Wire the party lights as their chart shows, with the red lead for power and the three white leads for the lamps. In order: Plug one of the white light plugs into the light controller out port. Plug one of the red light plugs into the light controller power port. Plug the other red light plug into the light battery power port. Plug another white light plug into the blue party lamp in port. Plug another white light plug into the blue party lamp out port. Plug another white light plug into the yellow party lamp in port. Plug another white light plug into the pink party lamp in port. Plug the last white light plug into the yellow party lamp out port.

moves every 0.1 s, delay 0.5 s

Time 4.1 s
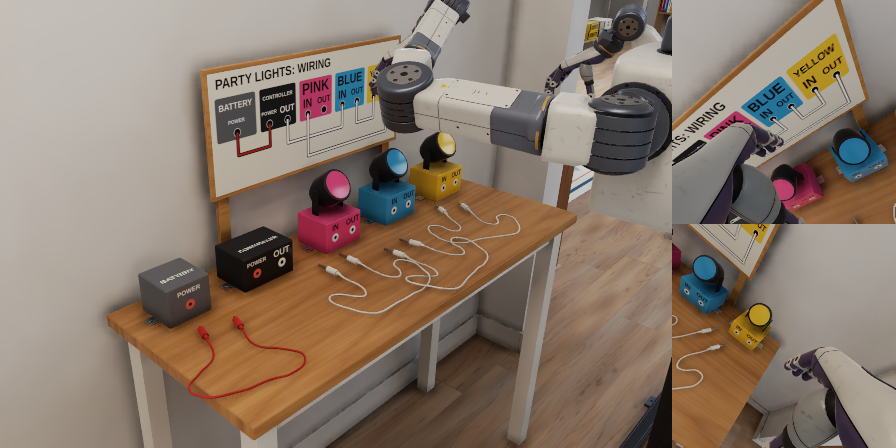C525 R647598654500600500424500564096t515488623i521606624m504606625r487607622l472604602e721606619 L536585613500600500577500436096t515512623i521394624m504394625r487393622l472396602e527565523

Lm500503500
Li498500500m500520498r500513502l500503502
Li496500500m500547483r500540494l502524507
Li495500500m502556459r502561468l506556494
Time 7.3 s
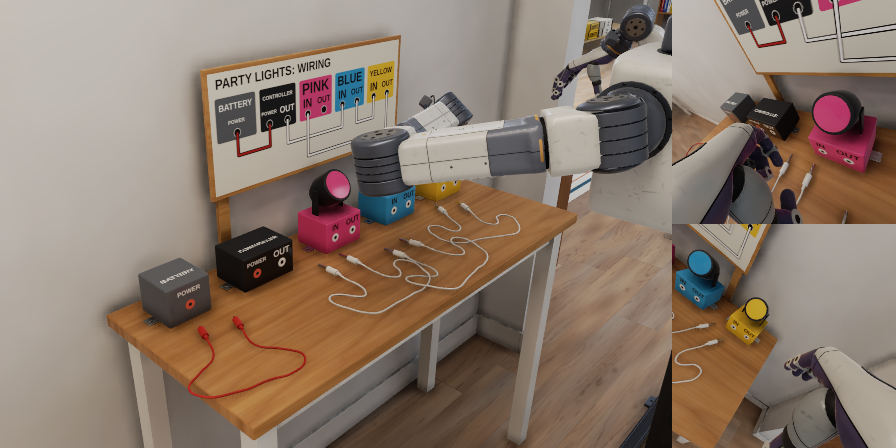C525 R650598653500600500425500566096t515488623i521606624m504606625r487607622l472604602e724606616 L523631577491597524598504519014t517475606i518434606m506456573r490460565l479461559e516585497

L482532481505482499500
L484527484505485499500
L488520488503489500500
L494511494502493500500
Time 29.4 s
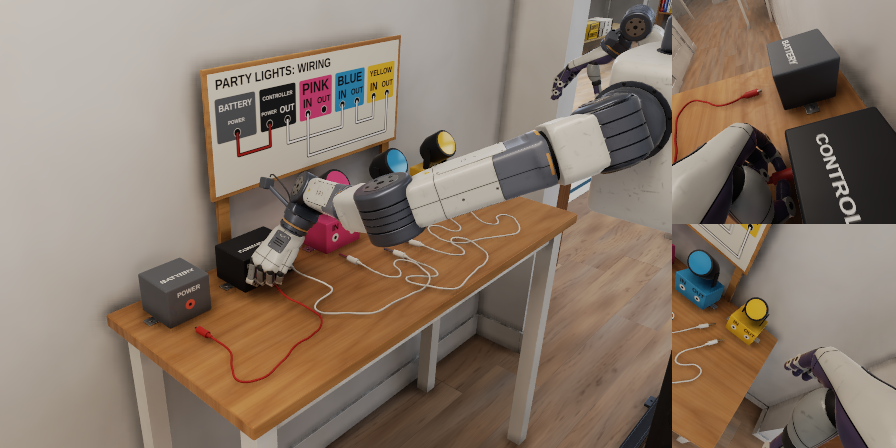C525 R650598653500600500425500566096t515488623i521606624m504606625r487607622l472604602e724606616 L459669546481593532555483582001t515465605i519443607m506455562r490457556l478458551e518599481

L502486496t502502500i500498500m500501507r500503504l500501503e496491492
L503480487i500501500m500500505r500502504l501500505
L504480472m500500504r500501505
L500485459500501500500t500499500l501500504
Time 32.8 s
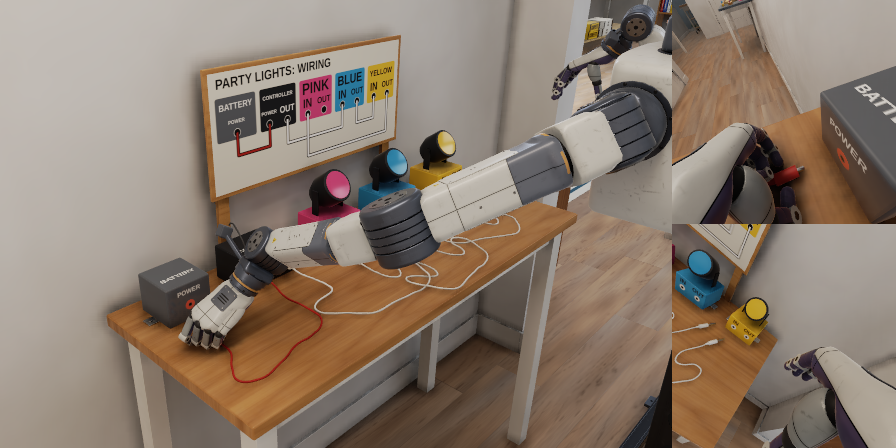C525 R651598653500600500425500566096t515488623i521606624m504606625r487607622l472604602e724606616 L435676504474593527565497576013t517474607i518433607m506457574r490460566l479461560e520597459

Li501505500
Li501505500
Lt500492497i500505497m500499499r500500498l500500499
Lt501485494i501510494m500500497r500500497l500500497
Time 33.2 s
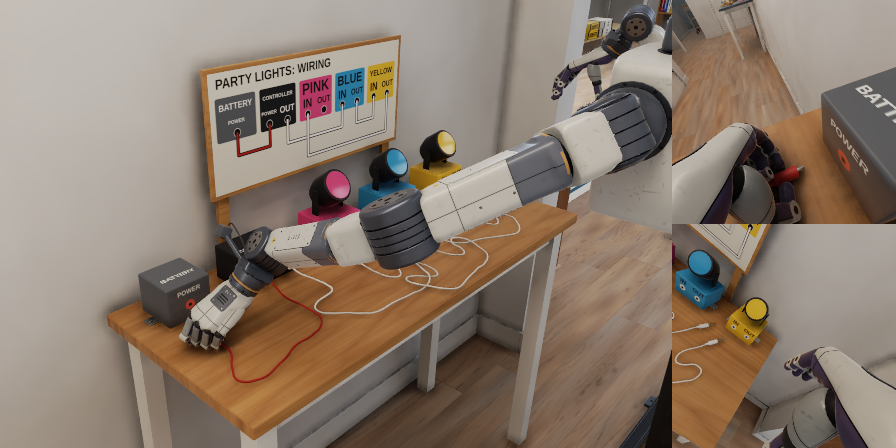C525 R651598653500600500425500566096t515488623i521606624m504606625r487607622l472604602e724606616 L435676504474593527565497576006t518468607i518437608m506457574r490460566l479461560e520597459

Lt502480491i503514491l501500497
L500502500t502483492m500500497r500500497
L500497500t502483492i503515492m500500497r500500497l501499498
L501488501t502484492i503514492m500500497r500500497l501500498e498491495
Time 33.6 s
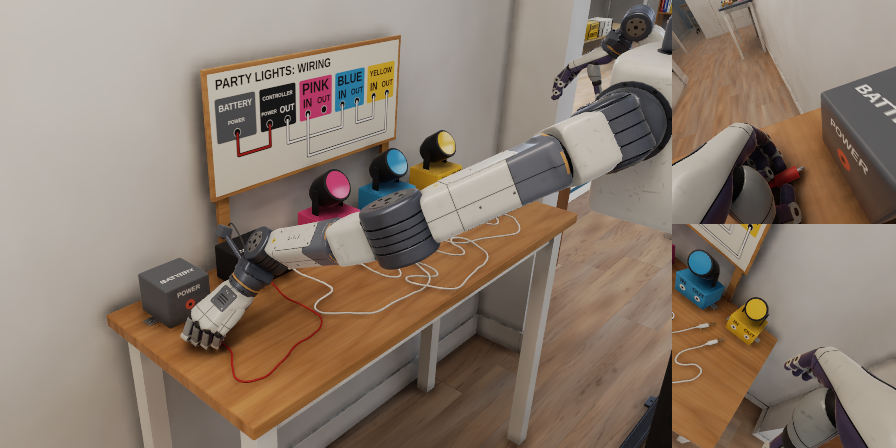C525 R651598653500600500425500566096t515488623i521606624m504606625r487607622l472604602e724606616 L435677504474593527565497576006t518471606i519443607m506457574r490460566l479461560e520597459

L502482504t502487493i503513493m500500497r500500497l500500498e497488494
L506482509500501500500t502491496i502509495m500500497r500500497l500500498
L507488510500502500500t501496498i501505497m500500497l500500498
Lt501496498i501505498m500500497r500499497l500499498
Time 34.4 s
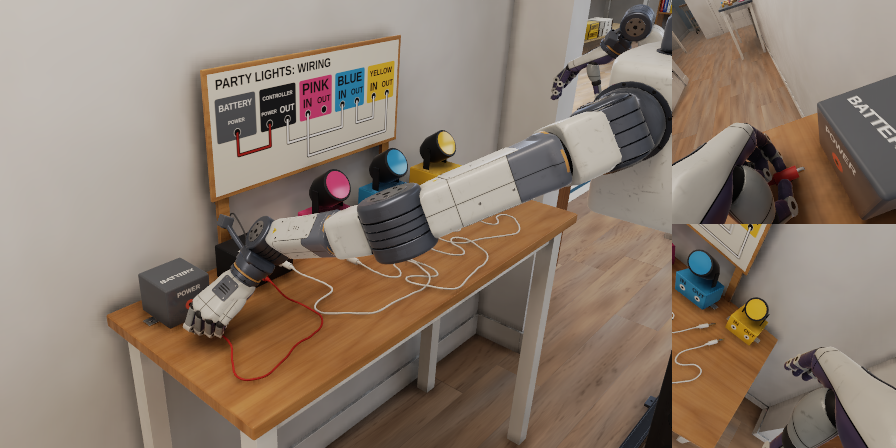C525 R650598653500600500425500566096t515488623i521606624m504606625r487607622l472604602e724606616 L436671506474593527566496575001t517466606i519443607m506457567r490460560l479460554e519593457

L496499504500501500500i501505497m500499499r499499499
L491499508499502499500r500498499
L488499511499503499500
L487499512499503500500
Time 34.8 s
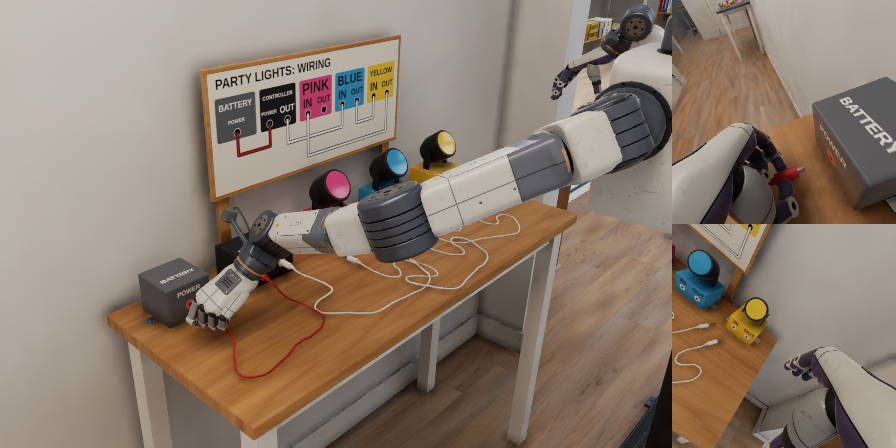C525 R650598653500600500425500566096t515488623i521606624m504606625r487607622l472604602e724606616 L437670507474593527566496575002t518466606i519442608m506456564r491459557l479459552e519593457

L490500509500502500500
L494500507
L495499504500499500500
L496499505500497500500
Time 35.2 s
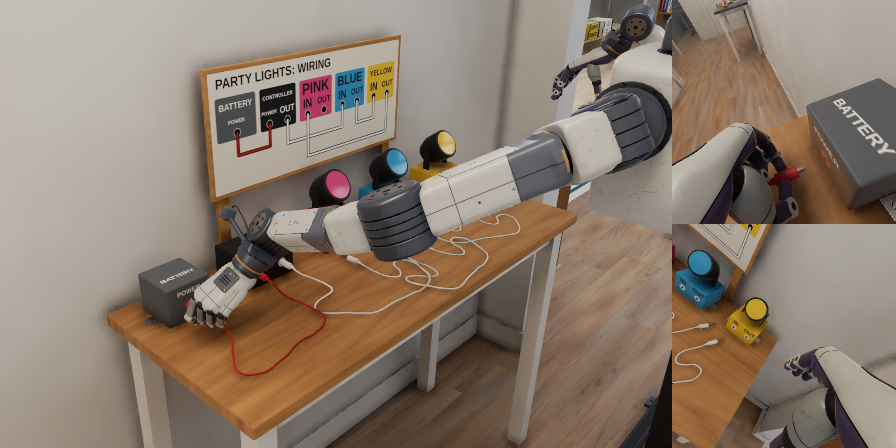C525 R651598653500600500425500566096t515488623i521606624m504606625r487607622l472604602e724606616 L435669509475593528568496574002t517466606i519442607m506455562r490458556l478458551e518593459

hold
L499500503t501495498i501507497
Lt501493497i501508496
Lt502492496i502510495
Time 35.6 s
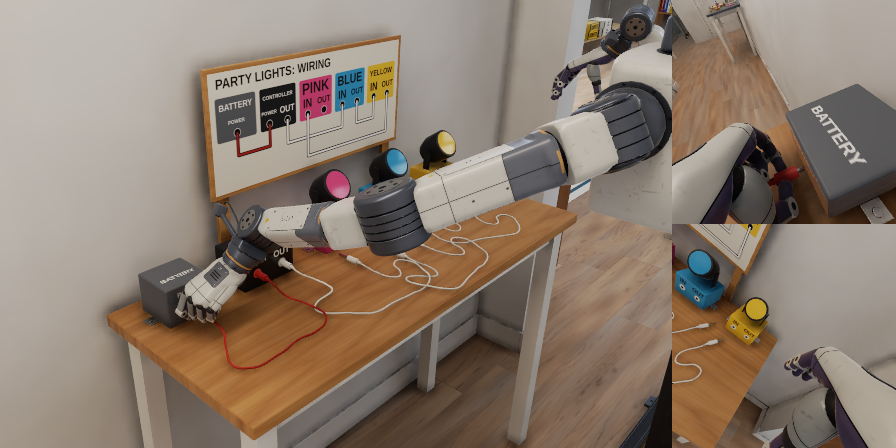C525 R650598653500600500425500566096t515488623i521606624m504606625r487607622l472604602e724606616 L431669513477593528570496572002t517466606i519442607m506455562r490457556l478458551e518594465

Lt502491495i502510494
Lt503485492i503515491
Lt503484491i504516489
L499500504500499500500t503483491i504517489
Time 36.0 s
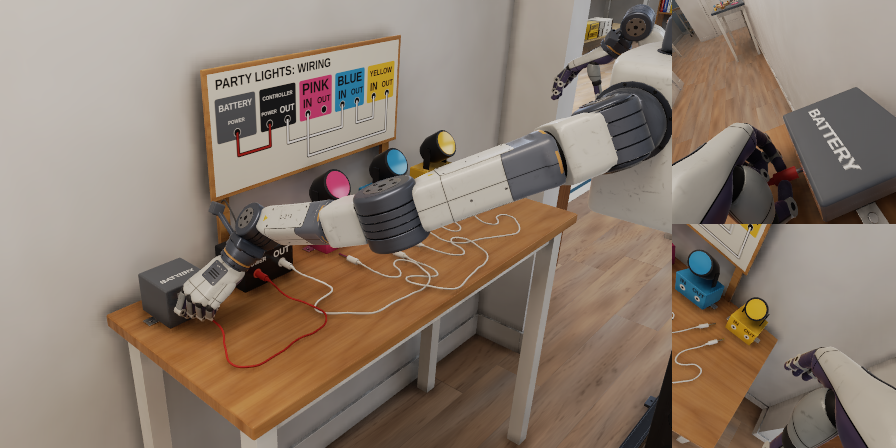C525 R651598653500600500425500566096t515488623i521606624m504606625r487607622l472604602e724606616 L430669514476593527568496574002t517466606i518443607m506455562r490457556l478458551e517595467

L498500506500497500500
L496500508500496500500
L494500510500496500500
L494500511500496500500
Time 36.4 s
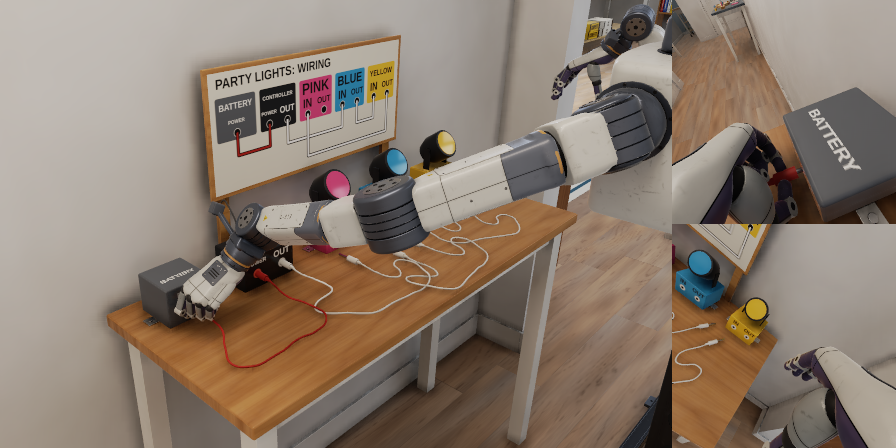C525 R651598653500600500425500566096t515488623i521606624m504606625r487607622l472604602e724606616 L430669514476593527568496574002t517466606i519443607m506455562r490457556l478458551e517595467

L494500512501496501500
L494500513
L496500510500499500500
L497500506500504500500t505483491i503517490
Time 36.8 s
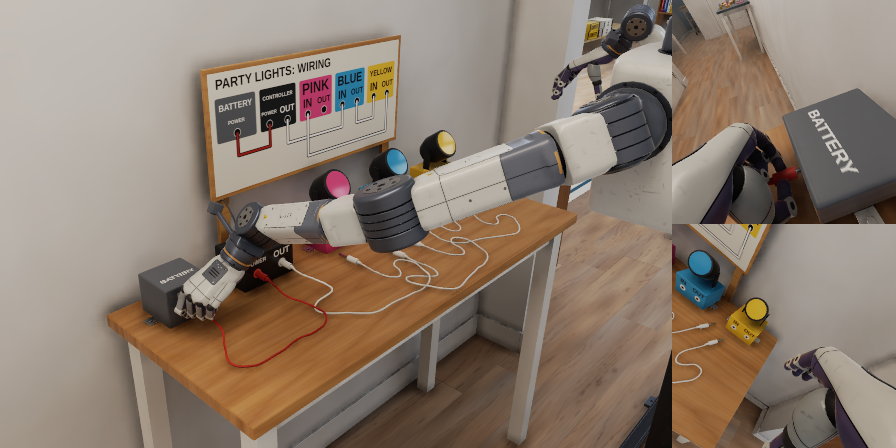C525 R651598653500600500425500566096t515488623i521606624m504606625r487607622l472604602e724606616 L430669514475593526565496576001t516465605i519443607m506455562r490457556l478458551e517595470

L500500500500511500500
L502500497500513500500
hold
hold
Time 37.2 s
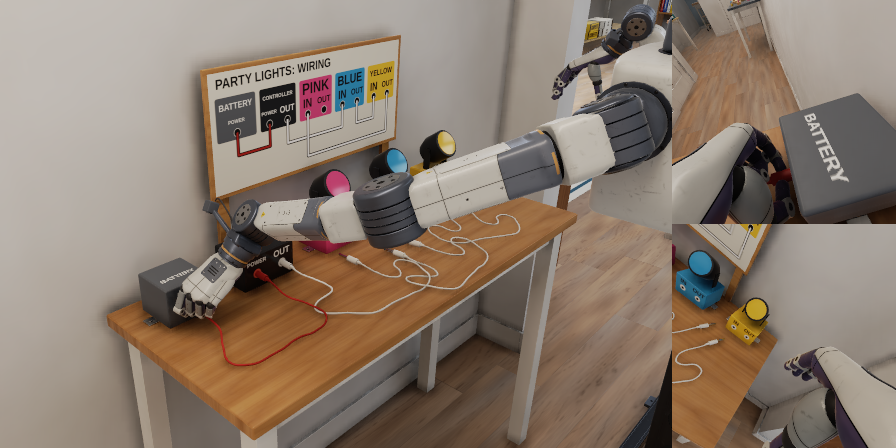C525 R651598653500600500425500566096t515488623i521606624m504606625r487607622l472604602e724606616 L429669515473593524560497580001t514465605i519443607m506455562r490457556l478458551e517596474

hold
L501500501
Lt502487493i502513492
L500501501t500495498i500505498
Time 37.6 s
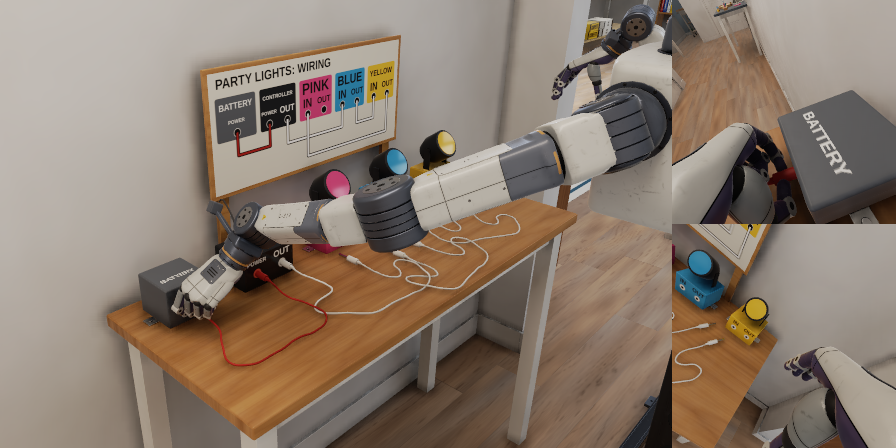C525 R651598653500600500425500566096t515488623i521606624m504606625r487607622l472604602e724606616 L429669515475593527568497573001t516465606i520443607m506455562r490457556l478458551e517595469

L498501501t500501500i501499500
L498501501t500503501i501497500
Lt500505501i500495500
Lt500510499i499488499m500501505r500502504l501502502
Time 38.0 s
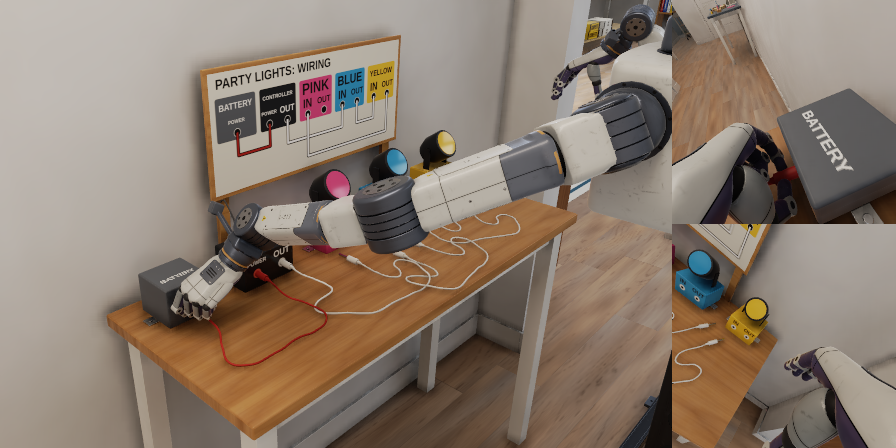C525 R650598653500600500425500566096t515488623i521606624m504606625r487607622l472604602e724606616 L429669515476593527569497572001t517465606i519443608m506455562r490457556l478458551e517595468

L500500500t500510500i498490500m500502507l501503503
L503491499t500505500i498494500m500501508r500502507l500501504
L508482498m500500506r500500504l500501503e498487484
L522478497m500500505r500500504
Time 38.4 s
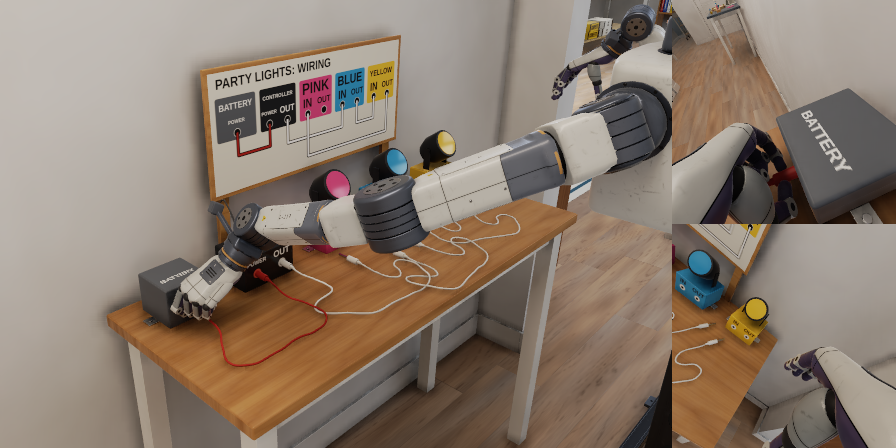C525 R651598653500600500425500566096t515488623i521606624m504606625r487607622l472604602e724606616 L429669515476593527570497572004t516467606i519441608m506455562r490457556l478458551e517595469

L537482500l500500502
L545488509r500500502l500500502
L547493520r500500502
L547498530l501500502
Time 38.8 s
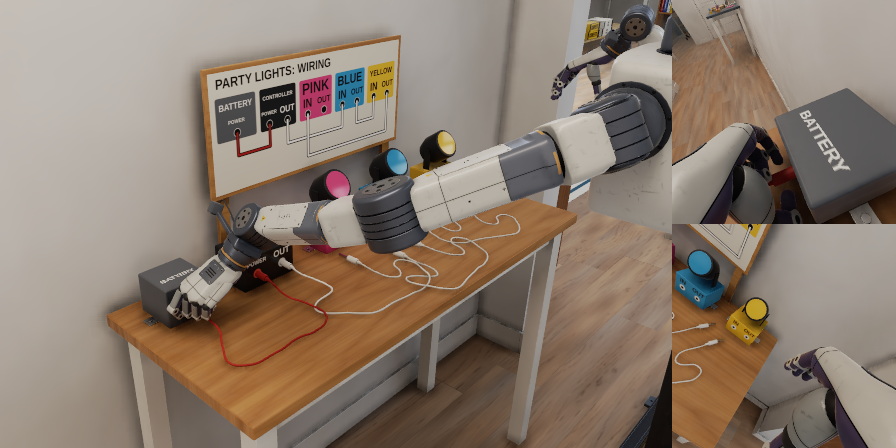C525 R650598653500600500425500566096t515488623i521606624m504606625r487607622l472604602e724606616 L429668515476593527570497572018t516477606i517430607m506457569r490459560l479461554e517595468

L545501535500499499500r500501501e499504510
L543502537l501500502e498505517
L543502538l500500501e498508521
L543502537e499510523
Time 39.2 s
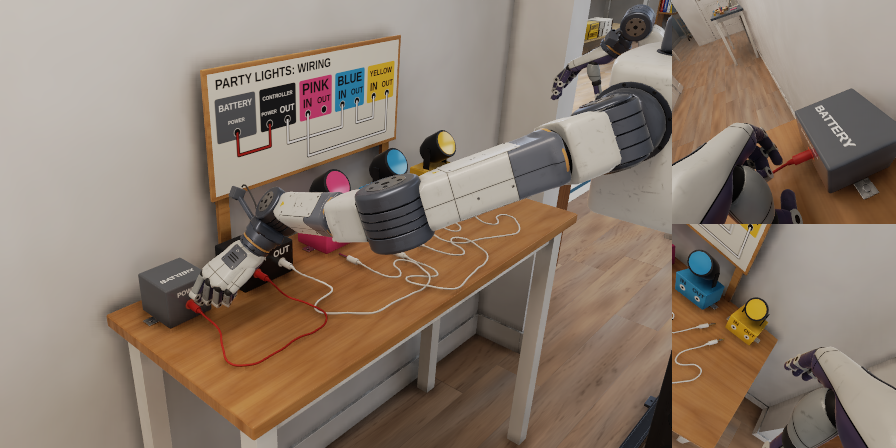C525 R650598653500600500425500566096t515488623i521606624m504606625r487607622l472604602e724606616 L442661516475593527570497572018t516476607i517430608m506457574r490459564l478461557e518590457

L544502537e500511526
L543502537500499500500e501511529
L543502537e502512531
L543502537e503513534
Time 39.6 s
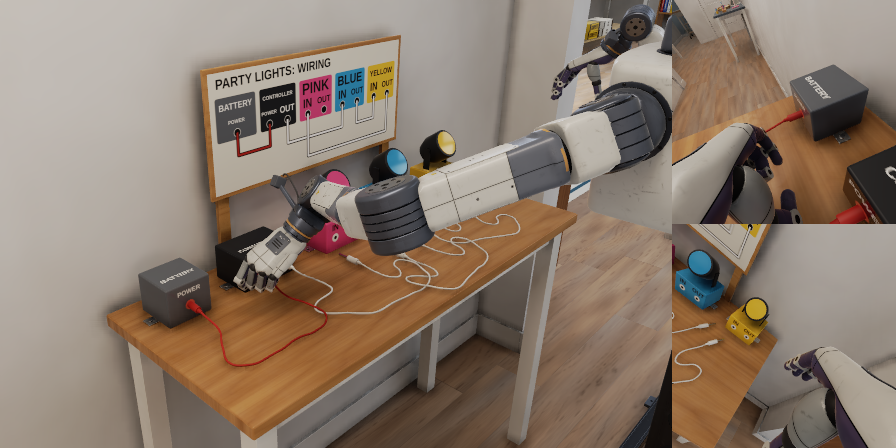C525 R650598653500600500425500566096t515488623i521606624m504606625r487607622l472604602e724606616 L463660531476593527569497572018t516476607i517430608m506457574r490460566l479461559e517592462

L543501537e505513535
L543501537501499500500e508513537
L543501537e510512539
L542502536e512512540
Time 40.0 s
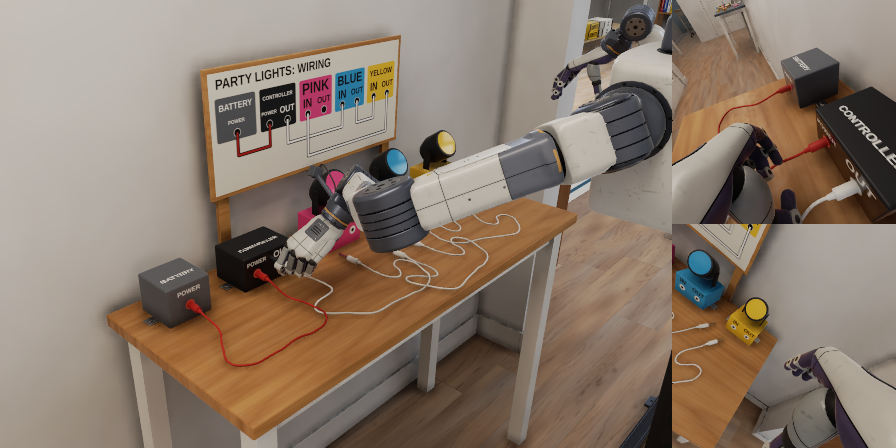C525 R650598653500600500425500566096t515488623i521606624m504606625r487607622l472604602e724606616 L478661544475593527568497573018t516476607i517430608m506457574r490460566l479461559e517596470

L540502535e514511539
L533501529e513509533
L523501520500499500500e510505523
L512501509
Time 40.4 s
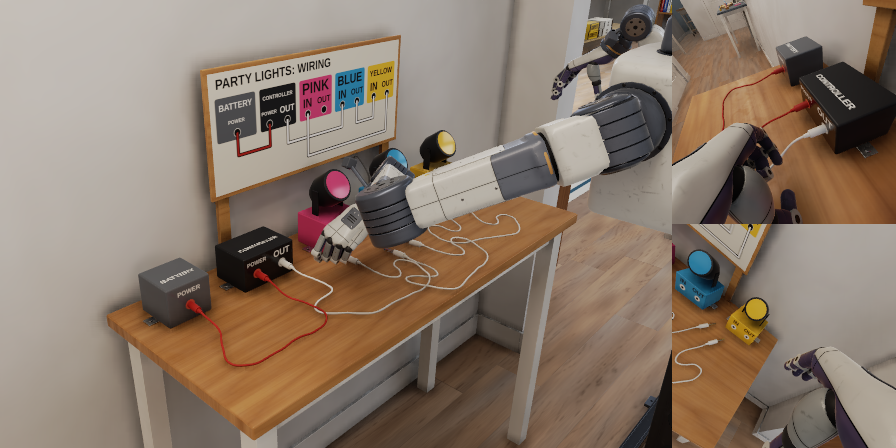C525 R650598653500600500425500566096t515488623i521606624m504606625r487607622l472604602e724606616 L496661560475593528568496573018t516476607i517430608m506457574r490460566l479461559e520601485

L504500503500500500500
hold
hold
hold
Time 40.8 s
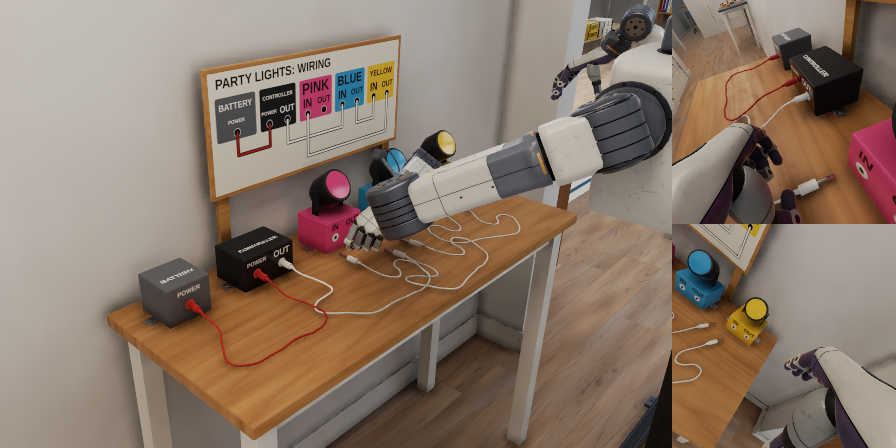C525 R650598653500600500425500566096t515488623i521606624m504606625r487607622l472604602e724606616 L512662574475593528568496574018t516476607i517430608m506457574r490460566l479461559e525606500

L496506500t500498499i500502499
L491512501t501494498i501505498m500500498r500500498l500500499
L486519501t500498499i500502499m500499500r500499500l501500500
L484522502t501495499i501505499m500500498r500499498l500500498
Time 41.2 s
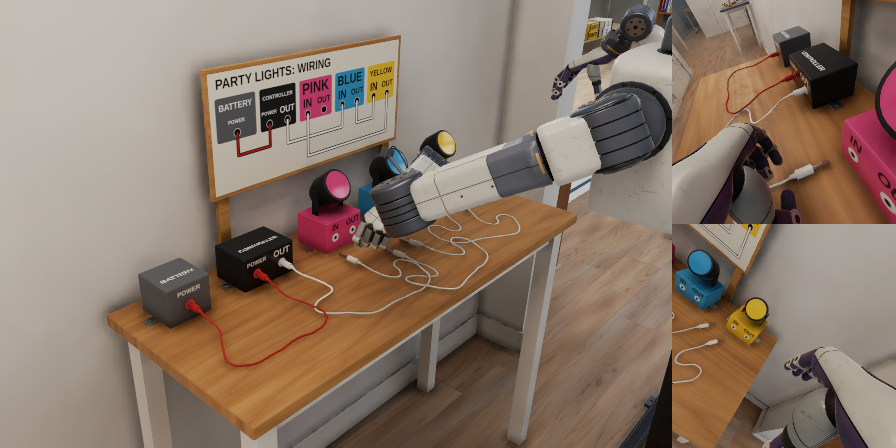C525 R650598653500600500425500566096t515488623i521606624m504606625r487607622l472604602e724606616 L515662576474593528567496574018t516476607i517430608m506457574r490460566l479461559e526606503

L487523501t500501501i500500501m500500501r500500501l500500501
L491521501t500497500i500504500m500500499r500500499l500500499
L496517500t500503501i499497502m500500502r500500502l500500501
L498513500
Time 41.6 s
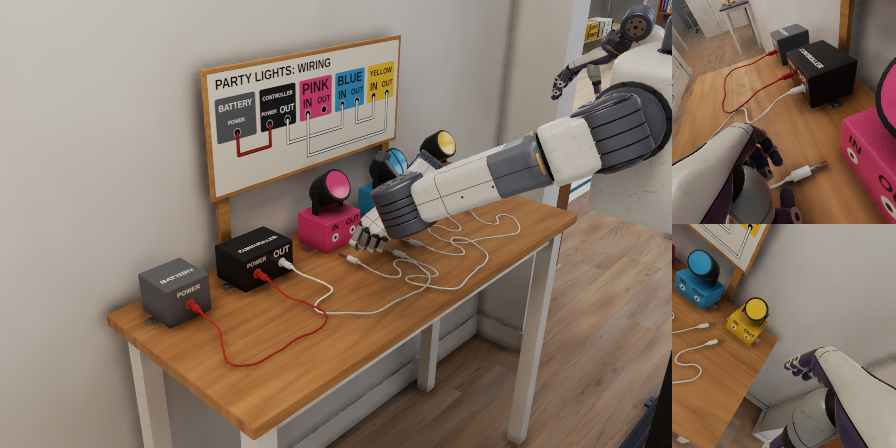C525 R651598653500600500425500566096t515488623i521606624m504606625r487607622l472604602e724606616 L513665576474593527567496574013t517473605i517433606m506457573r490460565l479461559e527607503

hold
L500503500t500501500
hold
hold
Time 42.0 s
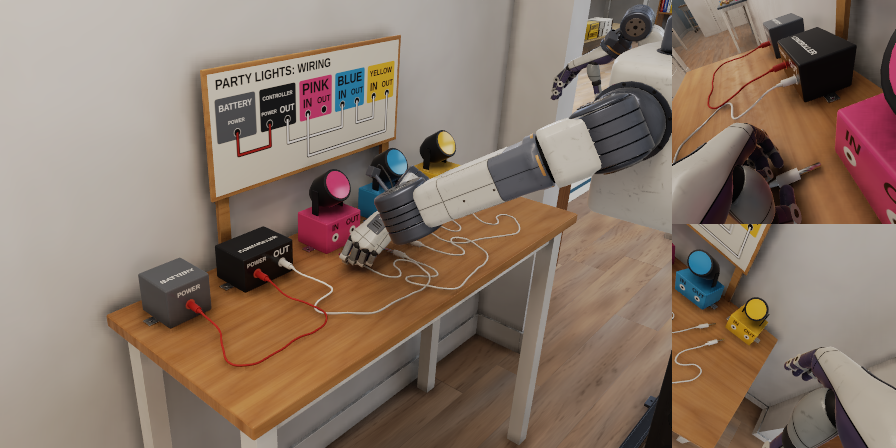C525 R650598653500600500425500566096t515488623i521606624m504606625r487607622l472604602e724606616 L508675577475593527567497574010t517471606i518436607m506456573r490460565l479461559e528610504

Lt500495500i500504501
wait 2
Lt500498500i500504501
Lt500498500i500504501
Lt500502500i500504501
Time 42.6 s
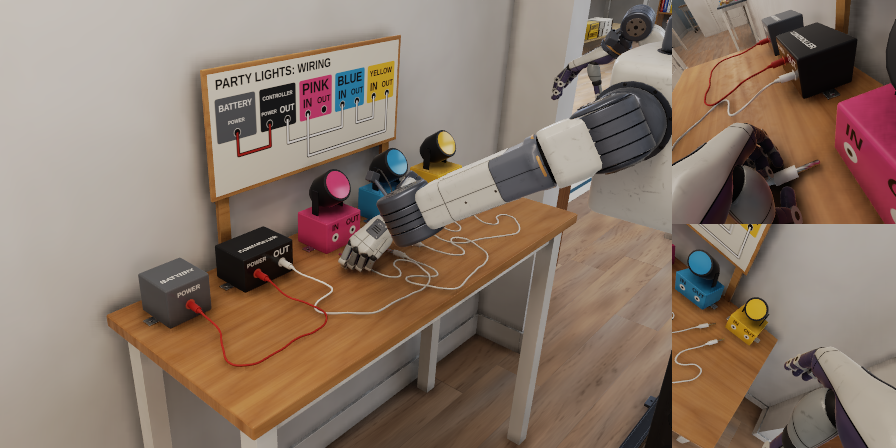C525 R651598653500600500425500566096t515488623i521606624m504606625r487607622l472604602e724606616 L508676577474593527567497574013t517474606i517434607m506457574r490459566l478461559e529611504

Lt500504500i500504500
Lt500500499i500501500
Lt501492497i501505497m500500498r500500498l501500499
L501502501t502485494i502510494m500500497r500500497l501500497
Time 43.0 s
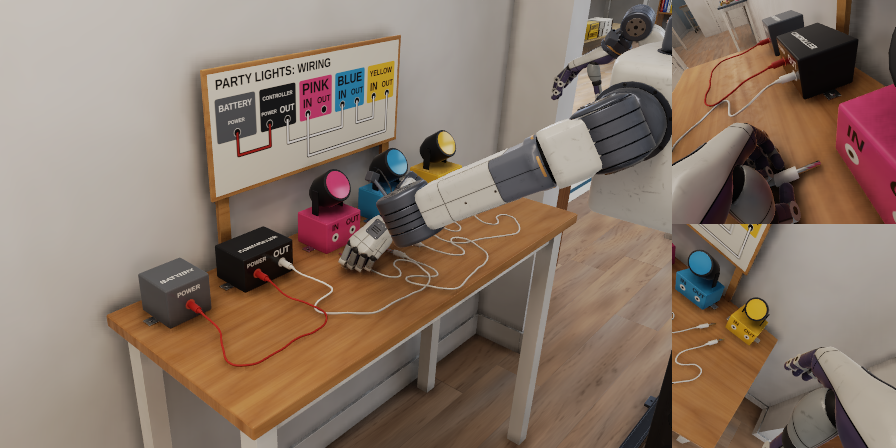C525 R651598653500600500425500566096t515488623i521606624m504606625r487607622l472604602e724606616 L508676576474593527567497574007t517469606i518437607m506457574r490459566l478461559e529611504

Lt502482491i503515491m500500497
Lt502485493i503514493m500500497r500500497l501500497
L501496500t502485493i503515493m500500497r500500497l501500498
L501487501i503515492m500500497l500500498e495492500
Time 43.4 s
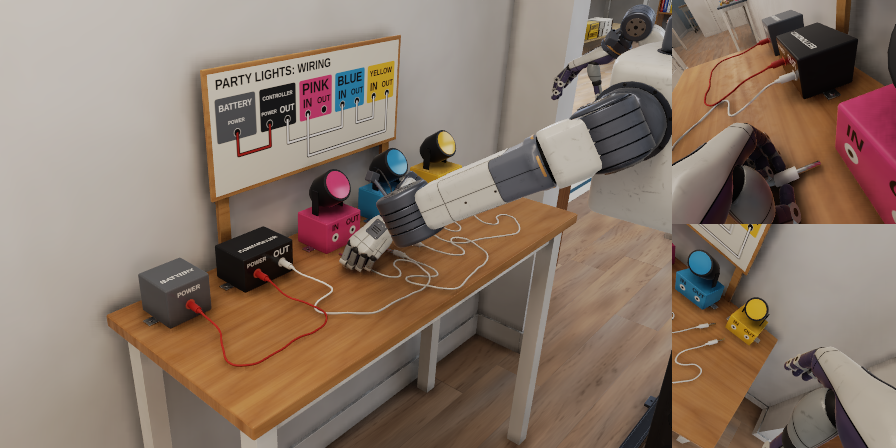C525 R651598653500600500425500566096t515488623i521606624m504606625r487607622l472604602e724606616 L508677577474593527567497574007t517471606i518441607m506457574r490459566l478461559e529611504

L504477502t502487493i503514492m500500497r500500497l500500498
L511469503t501491495i502510495m500500497l500500498
L516468504t500496497i501505497m500500497r500500497l500499498
L516473504500499500500i501506497m500500497l500499498
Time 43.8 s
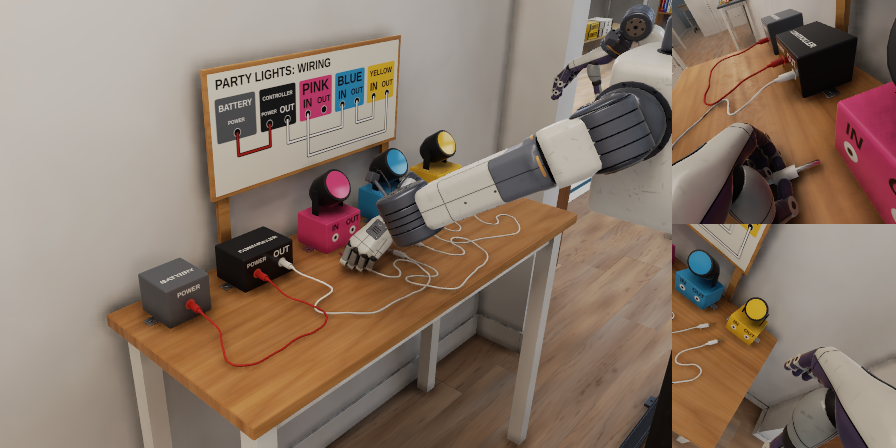C525 R651598653500600500425500566096t515488623i521606624m504606625r487607622l472604602e724606616 L508677577474593527567497574000t518465605i519442606m506456570r490460563l479461556e529611504

L512483503t501494497i501507496m500500497r499499498
Lt500496498i501506497m500499498r499499498l500499499
Lt500497498i501505497l500499499
Lm500499499r500499499
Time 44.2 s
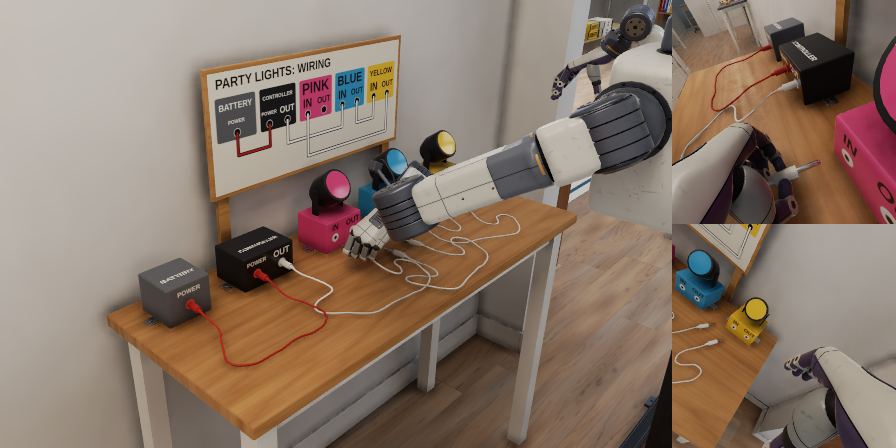C525 R650598653500600500425500566096t515488623i521606624m504606625r487607622l472604602e724606616 L510669577475593528567496574001t518465606i518442607m507456567r491460560l479461554e527608504

L500500500r500498499l500499499
hold
B500494499
B499484499
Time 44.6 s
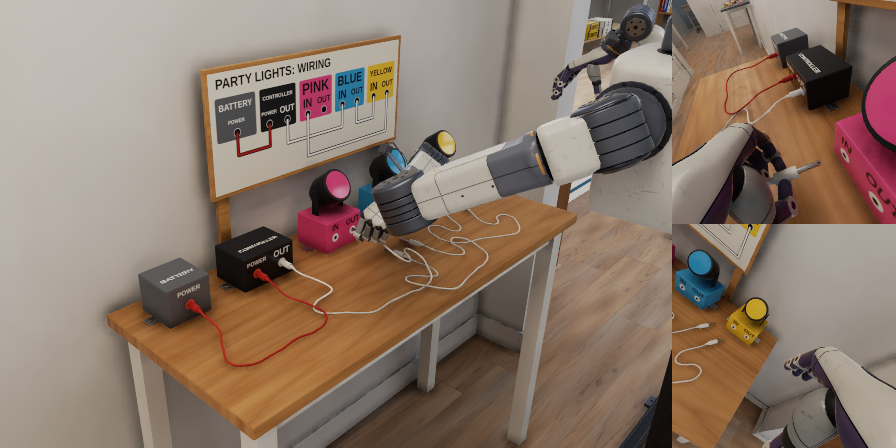C525 R651598653500600500425500566096t515488623i521606624m504606625r487607622l472604602e724606616 L515661579474593528567496575001t517465605i518442607m507456563r490459557l479460552e527606505

B499473500
B499463500
B498454499
B498446499
B498440499
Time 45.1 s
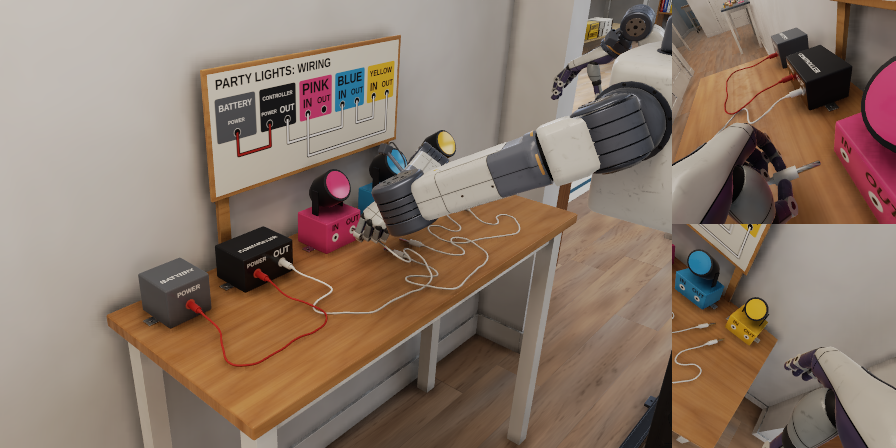C525 R651598653500600500425500566096t515488623i521606624m504606625r487607622l472604602e725606616 L515661579474593528567496575002t517465605i518442607m507455563r490457556l478458550e528606506

B498437499
B498435499
B497436499
B497438500
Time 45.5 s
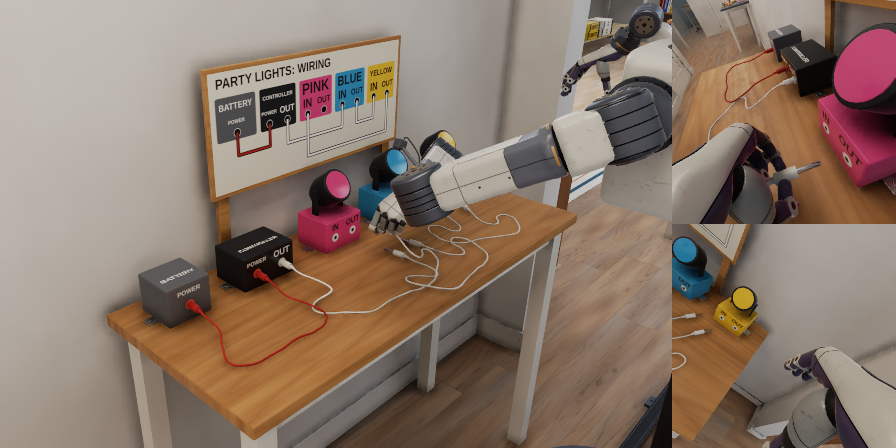C525 R662598665500600500425500567096t515488623i521606624m504606625r487607622l472604602e736606627 L526661590475593528567496574002t517465605i518442607m507455563r490457556l478458550e538606517

B499441500
B499448499
B498456499
B499464500
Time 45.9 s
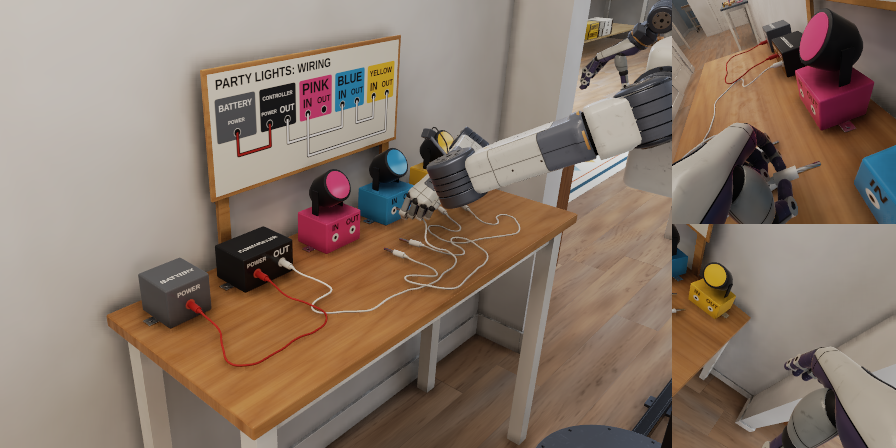C525 R682598685500600500426500567096t515488623i521606624m504606625r487607622l472604602e755606647 L546661611474593528567496574002t517465605i518442607m507455563r490457556l478458550e557606538

B499473500
B499485499
hold
hold
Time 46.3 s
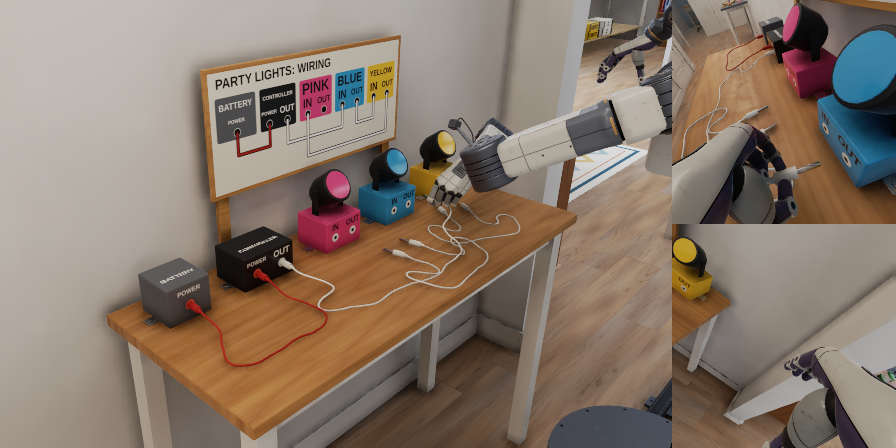C525 R700598704500600500426500567096t515488623i521606624m504606625r487607622l472604602e773606666 L564661630474593527567497574002t517465605i518442607m507455563r490457556l478458550e576606557

hold
hold
hold
Lt500497499i501506496 B500500500
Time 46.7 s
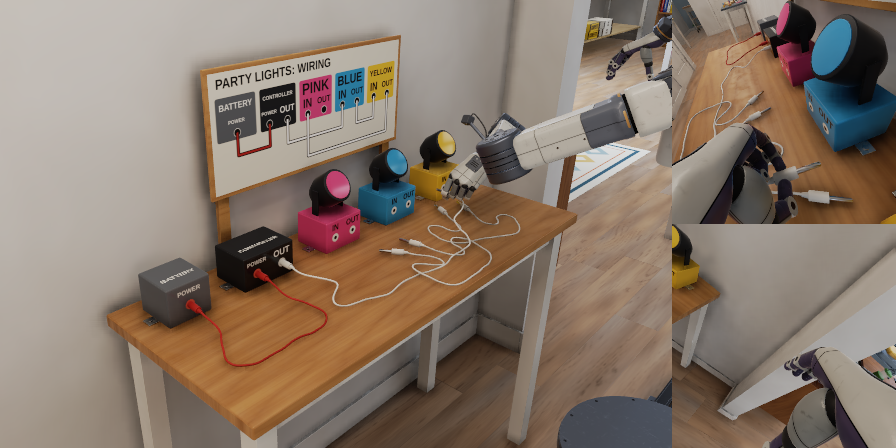C525 R709598713500600500426500567096t515488623i521606624m504606625r487607622l472604602e782606674 L573661639474593527567497574002t517465605i518442607m507455563r490457556l478458550e584606566

L499500499
L493500494
L487500489
L480501482t501496498i501506497
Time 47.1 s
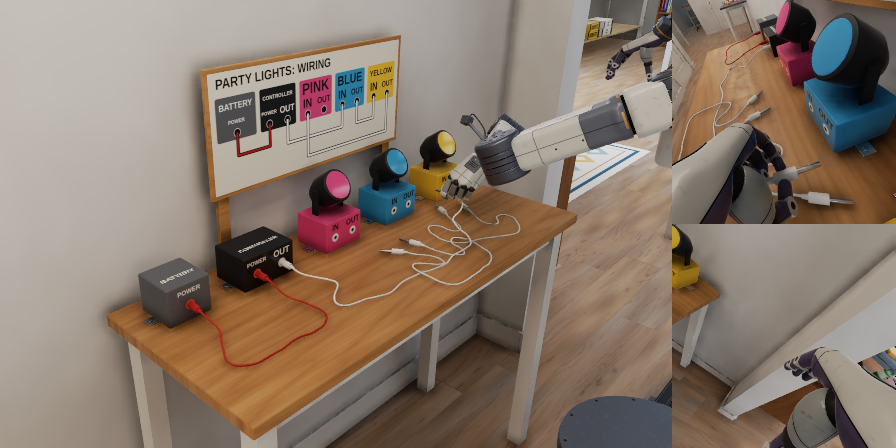C525 R708598712500600500426500567096t515488623i521606624m504606625r487607622l472604602e782606674 L572661639475593528567496574002t517465605i518442607m507455563r490457556l478458550e584606566

L473501476
L467501472e487492470
L465503471e488490471
L467509475
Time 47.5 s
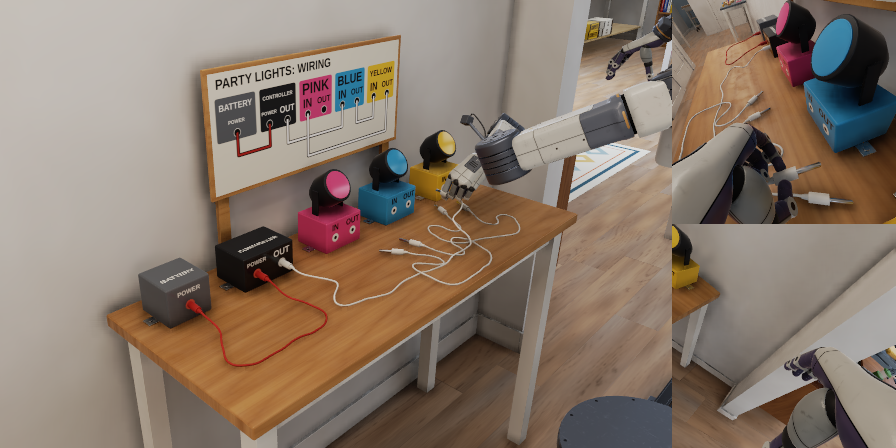C525 R708598712500600500426500567096t515488623i521606624m504606625r487607622l472604602e782606674 L571661638475593528567496574002t517466606i519442607m507455563r490457556l478458550e583606565

L472516481
L480518489
L487516495500499501500t501495498i501507497
L494509498t501494497i501508496
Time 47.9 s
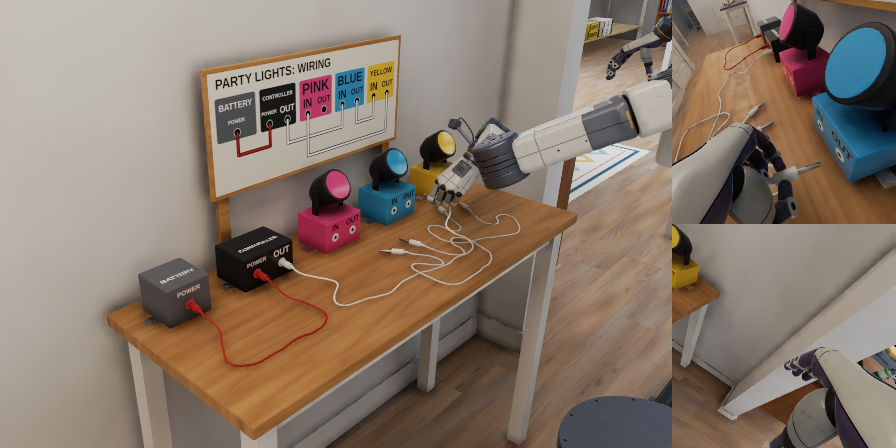C525 R709598712500600500426500567096t515488623i521606624m504606625r487607622l472604602e782606674 L561661629475593528567496574002t517466606i519442607m507455562r490457556l478458550e579604555

Lt501496498i501506497
L500500500
hold
hold
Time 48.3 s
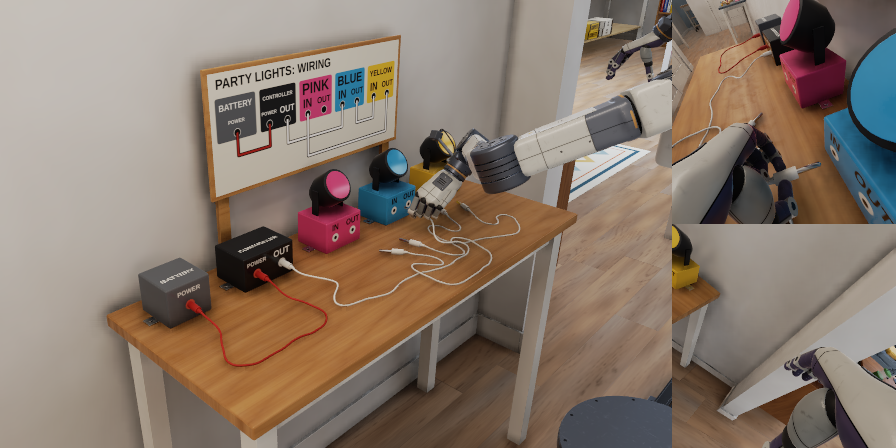C525 R709598712500600500426500567096t515488623i521606624m504606625r487607622l472604602e782606674 L548667621475593528567496574002t517466606i519442607m507455562r490457556l478458550e578604546

L495501504499498499500
L491501507498496499500
L490500509499497499500
L493500508
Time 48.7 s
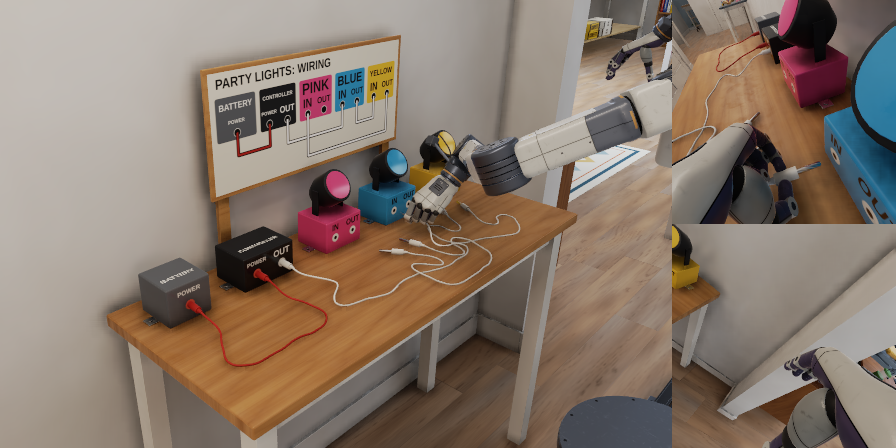C525 R709598712500600500426500567096t515488623i521606624m504606625r487607622l472604602e782606674 L547669620474592528567497575002t518466606i519442607m507455562r490457556l478458550e578605547

L494499506
L495499505
L496500503500499500500
hold
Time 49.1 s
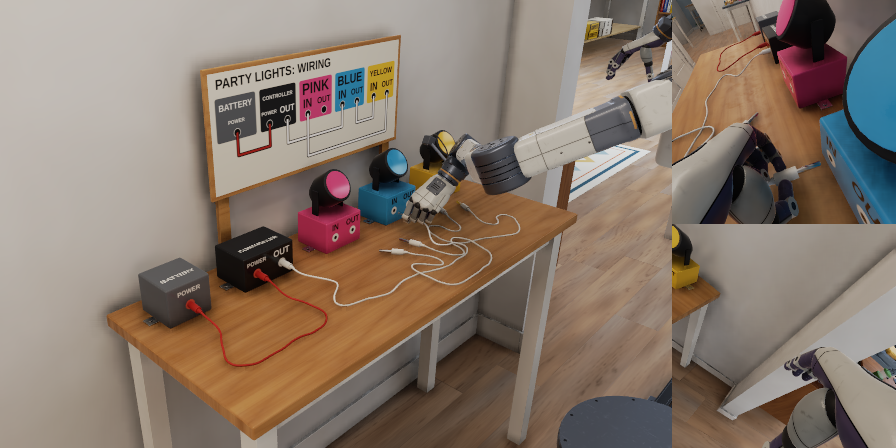C525 R709598712500600500426500567096t515488623i521606624m504606625r487607622l472604602e782606674 L546669622474593526565497576002t518466606i519442607m507455562r490457556l478458550e578605549

L500500500
hold
hold
hold
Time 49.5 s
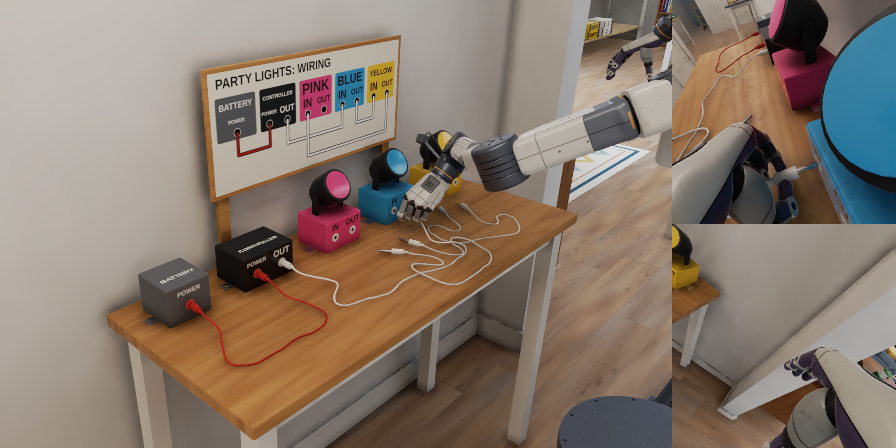C525 R709598712500600500426500567096t515488623i521606624m504606625r487607622l472604602e782606674 L543669625474593525564497577002t518466606i519442607m507455562r490457556l478458550e579605553

hold
L499500499
hold
L500500499
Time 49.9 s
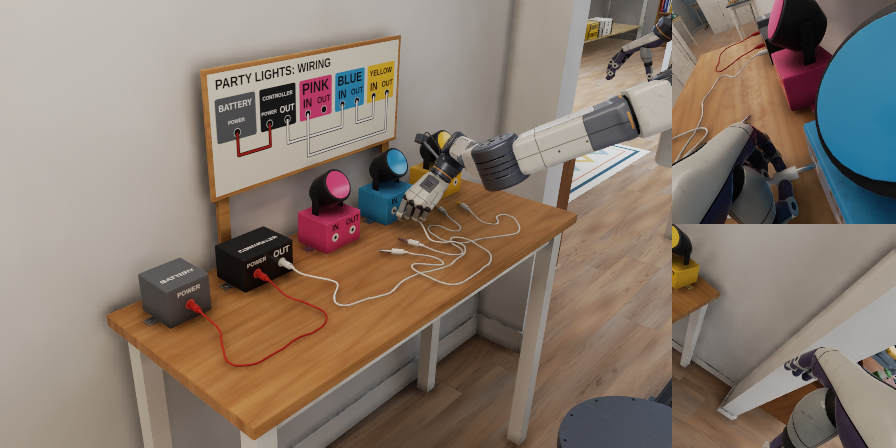C525 R709598712500600500426500567096t515488623i521606624m504606625r487607622l472604602e782606674 L543669625474593525563497577002t518466606i519442607m507455562r490457556l478458550e579605553

hold
hold
hold
L498500502t500495498i501507496
L495500505500499500500t501494498e500496508
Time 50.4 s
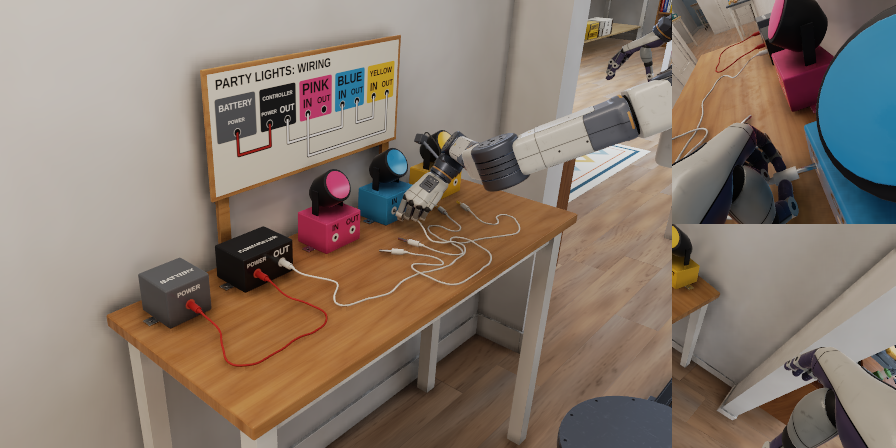C525 R709598712500600500426500567096t515488623i521606624m504606625r487607622l472604602e782606674 L542669624474593525563497577002t517466606i519442607m507455562r490457556l478458550e579605553

L494500507500498500500
L494500507500497500500
L493500508500497500500t502492497i502509495
L491500508500498500500t502490496i502510494
L492500508500498500500t503489494i503512493
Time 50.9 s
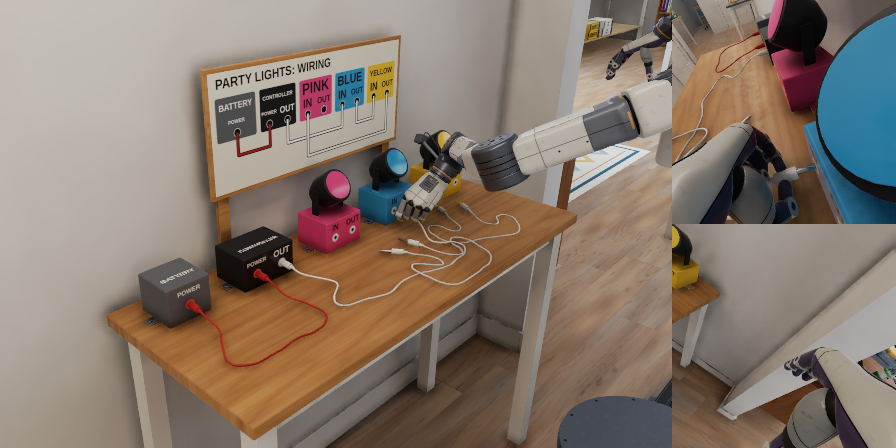C525 R709598712500600500426500567096t515488623i521606624m504606625r487607622l472604602e782606674 L542669625474593525563497577002t517466606i519443607m507455562r490457556l478458550e579605553

L491499509t504487494i503513492
L489500510t505486493i503515491
L489500511t506485493i504516490
L492500508
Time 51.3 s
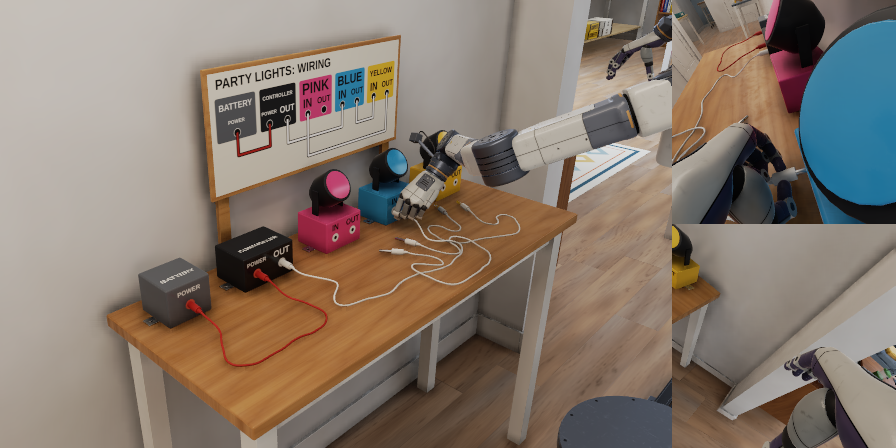C525 R709598712500600500426500567096t515488623i521606624m504606625r487607622l472604602e782606674 L540669627473593523560497580001t516466606i519443607m507455562r490457556l478458550e580604557

Lt505485492i503515491
L499500500501503500500
L503500497500506500500
L503500496500505500500
